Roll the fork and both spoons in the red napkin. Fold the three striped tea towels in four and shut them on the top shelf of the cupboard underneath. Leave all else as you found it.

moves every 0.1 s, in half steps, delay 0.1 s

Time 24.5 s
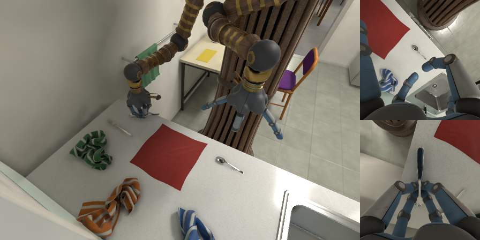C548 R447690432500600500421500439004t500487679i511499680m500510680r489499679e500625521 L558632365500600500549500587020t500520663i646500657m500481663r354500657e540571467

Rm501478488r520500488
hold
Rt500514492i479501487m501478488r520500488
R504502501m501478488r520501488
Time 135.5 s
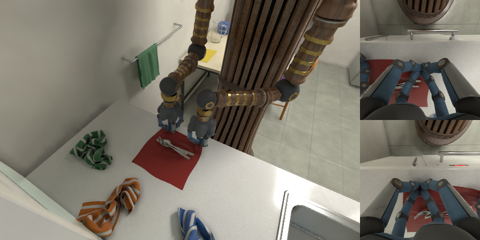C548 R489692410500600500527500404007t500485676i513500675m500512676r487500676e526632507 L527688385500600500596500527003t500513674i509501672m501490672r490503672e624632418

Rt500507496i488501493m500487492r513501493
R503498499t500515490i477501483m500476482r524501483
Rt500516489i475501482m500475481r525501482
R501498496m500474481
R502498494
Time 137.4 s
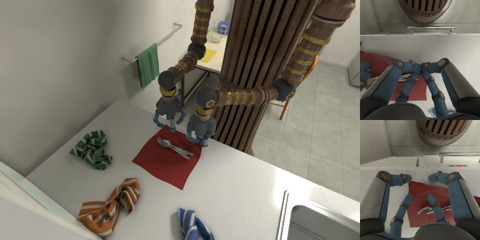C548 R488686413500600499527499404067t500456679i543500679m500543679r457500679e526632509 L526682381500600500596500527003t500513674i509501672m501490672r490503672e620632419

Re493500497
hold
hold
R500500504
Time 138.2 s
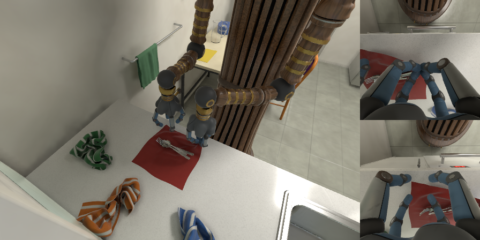C548 R487687415500600500527500404070t500456679i544500679m500545679r455500679e525631510 L525681380500600500596500527003t500513674i509501672m501490672r490503672e619632420

R496510511
R497512507
R498514506
R499512502
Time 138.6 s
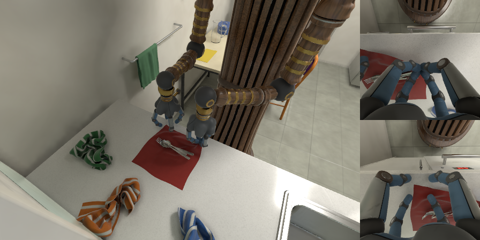C548 R486690416500600500527500404070t500456679i544500679m500545679r455500679e525631512 L525681380500600500596500527003t500513674i509501672m501490672r490503672e619632420

R502510501
R502506501
R502504501
hold
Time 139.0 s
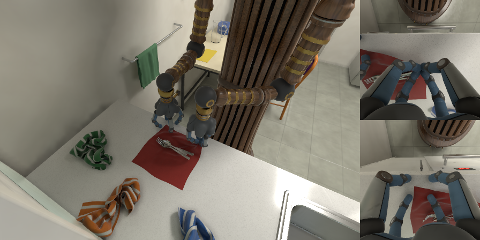C548 R485692417500600500527500404070t500456679i544500679m500545679r455500679e525631513 L525681380500600500596500527003t500513674i509501672m501490672r490503672e619632420

hold
R502500501i501500500
R503500499t500505500i495500500m500495500r505500500
R503500497
R504500495t500505500r505500500
R504500495t500505500i495500500m500495500r505500500
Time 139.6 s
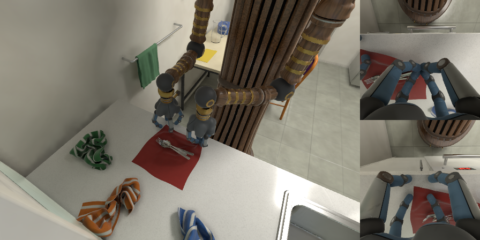C548 R485692416500600500527500404063t500459679i541500679m500542679r458500679e525631512 L525681380500600500596500527003t500513674i509501672m501490672r490503672e619632420

R504500495t500505500i495500500m500495500r505500500
R505500493t500505500i495500500r505500500
R505500493t500505500i495500500m500495500r505500500
R502500494t500505500i495500500m500495500r505500500
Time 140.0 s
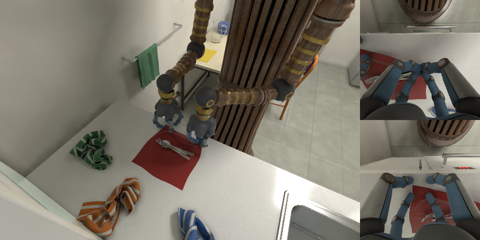C548 R486692415500600500527500404052t500464679i536500679m500536679r464500679e525631511 L525681380500600500596500527003t500513674i509501672m501490672r490503672e619632420

R502500494t500505500i495500500r505500500
R504500495t500505500i495500500m500495500r505500500
R504500495t500505500i495500500m500495500r505500500
R504500495t500505500i495500500m500495500r505500500
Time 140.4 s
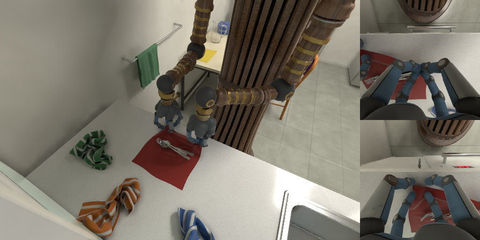C548 R486692414500600500527500404042t500470679i530500679m500531679r469500679e525632509 L525681380500600500596500527003t500513674i509501672m501490672r490503672e619632420

R505500493t500505500i495500500m500495500r505500500
R505500493t500505500i495500500m500495500r505500500
R504500495t500505500i494500500m500495500r505500500
R504500495t500505500i494500500m500495500r505500500
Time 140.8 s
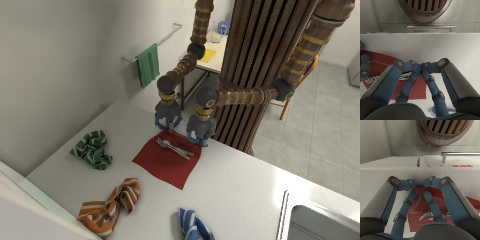C548 R486692412500600500527500404029t500476679i525500679m500525679r475500679e525632508 L525681380500600500596500527003t500513674i509501672m501490672r490503672e619632420

R504500495t500505500i494500500m500495500r506500500
R502500494t500505500i494501500m500495500r506500500
R502500494t500505500i494501500m500495500r506500500
R504500495t500505500i494501500m500495500r506501500
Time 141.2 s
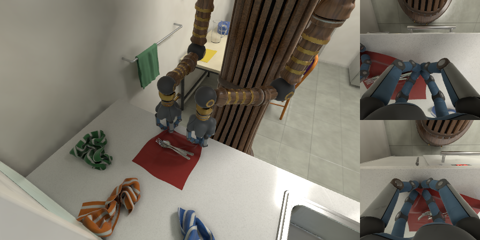C548 R487692411500600500527500404018t500482679i518499679m500520679r481499679e526632507 L525681380500600500596500527003t500513674i509501672m501490672r490503672e619632420

R504500495t500506500i494500500m500495500r506501500
R504500495t500506500i494500500m500495500r506501500
R502500494t500506499i494500499m500494499r506500499
R503502493t500508499i492500501m500494500r502500499
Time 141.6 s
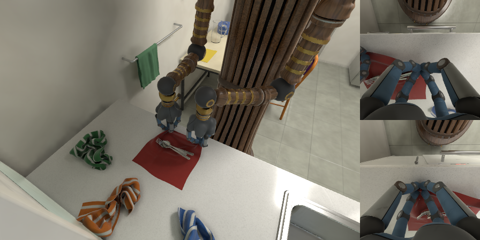C548 R487692410500600500527500404008t500487680i513500680m500515679r486500680e526632506 L525681380500600500596500527003t500513674i509501672m501490672r490503672e619632420

Rt500506498i491500500m500493499
R503504497t500503498i491501499m500497498
Rt500510495i490502495m500491495r511500495
Rt500512494i488502494m500489494r513500495
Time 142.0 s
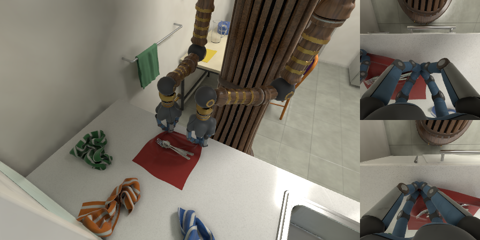C548 R487691409500600500527500404007t500487682i509498683m500514682r485500681e526632504 L525681380500600500596500527003t500513674i509501672m501490672r490503672e619632420

hold
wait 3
Rt500514493i484502492m499486493r514500492 Lt500488492i482499488m499519487r518497487
Rt500519489i477502486m499479487r522500487 Lt500490494i485499491m499516490r516497490
Rt500523487i470502482m499473483r527500483e488498504 Lt500491495i487499492m499514491r514497491
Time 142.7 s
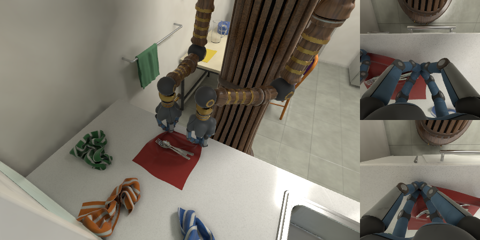C548 R487691409500600500527500404007t500487682i509498683m501513681r487500681e526632504 L525681380500600500596500527003t500513674i509501672m501490672r490503672e619632420

Lt500492495i488499493m499512492r512497492
Rt500523487e485498507 Lt500492496m499512493r512497493
Rr527500483 Li489499494r511497493
Re483498506 Lm499511494
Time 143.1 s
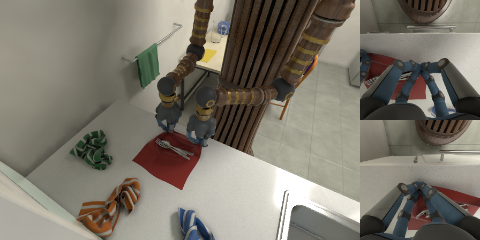C548 R487691408500600500527500404006t500488682i508498683m501513681r488500681e524632505 L525681380500600500596500527004t500513675i510501673m501490673r490503673e619632420

Lr511497493
Re483498506
R502502501 L501498498
R501494498 L500498496
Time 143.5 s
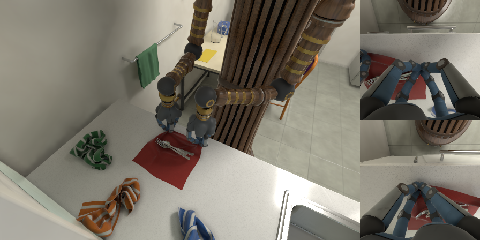C548 R487691409500600500527500404005t500488682i508499683m501513681r488500681e521631506 L525681380500600500596500527004t500513675i510501673m501489673r490503673e619632420

R498486493 L498496495
R497478492 L498494493
R497474492 L497494492
R495474490 L497496492r511497494
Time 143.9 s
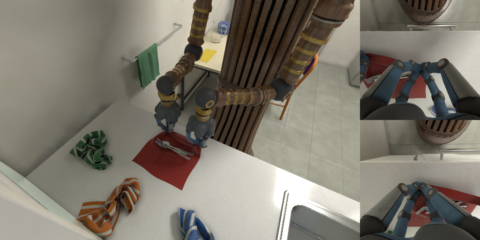C548 R486688407500600500527500404005t500488682i508499683m501513681r488500681e521632505 L524681378500600500596500527004t500513675i510501673m501489673r490503673e618632420

R495476485 L497498492503500497500
R493478485 L495498490508500497500
R491480484503500499500 L494498487508500495500i489499494
R492480482505500498500 L496498488508500495500
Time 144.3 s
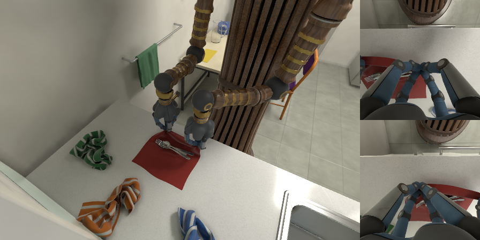C548 R484683404500600500527500404005t500488682i508499683m501513681r488500681e524632499 L523680376502600504596497527005t500513675i510501673m501489673r490502674e613631421

R493482480510500495500 L495498490510500495500
R491484479515500495500 L497498490508500495500m499512493r511498493
R482482474512500496500e554486386 L497498492508500495500
R483484477510500497500e573478380 L498496493506500496500
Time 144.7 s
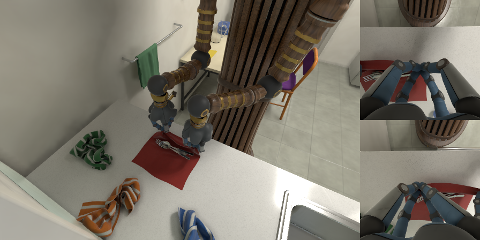C548 R482680400504600506527505404005t500488682i508499683m501513681r488500681e530632484 L522680374506599510596492526004t500513675i510500673m501489674r490502674e605630421

R506496489511500494500e579472395 L500498496505500498500
R511500498510500495500e552476426 L500498496
R505498498509498499500t500522487e524484454 L501498498503500499500
L501498503501500498500
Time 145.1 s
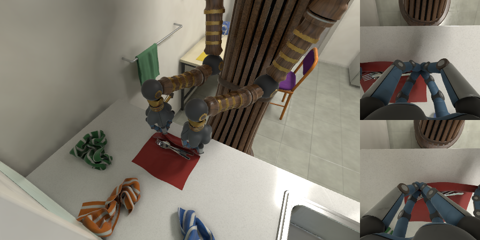C548 R481678397509599514527511404005t500489682i508500683m502513681r488500681e544627464 L521680373508599515596488526004t500513675i510501673m501489674r490502674e600629421

hold
hold
hold
R502498501
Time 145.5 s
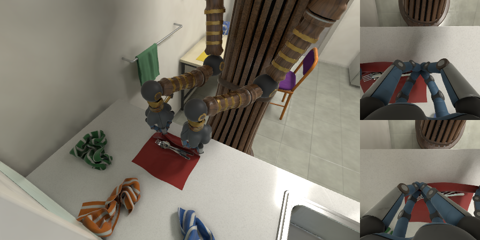C548 R481678397509598516528513405005t500489682i508500683m502513681r488501681e545627461 L521680373509599515596488526004t500513675i510501673m501489674r490502674e600629421

L503500499
R498498495 L500500496e485496505
R494498489 L495500490
R492500486 L492500486
R489500485 L494502481
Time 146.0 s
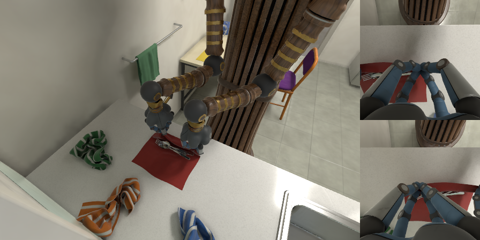C548 R480678395509598515528512405005t500489682i508500683m502513681r488501681e545626459 L521680372509599515596488526004t500513675i510501673m501489674r490502674e598628422

R490500481 L493502478
R489498479 L491502479
R488500481 L491504479500500500500
R489502479 L491506479
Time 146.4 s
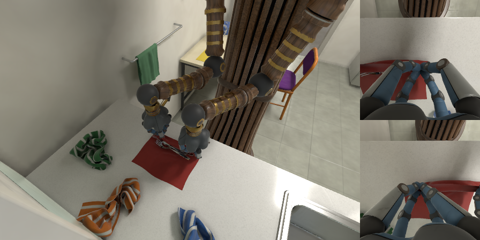C548 R477678391509598516528513405005t500489682i508500683m502513681r488501681e544624453 L519681367509598515596487526004t500513675i510501673m501489674r490502674e593627421

R488506481500500500500 L491508479501500498500
R488506481503500499500 L490508481503500499500
R489504483 L491508484
R492504486502500501500 L494508487501500498500
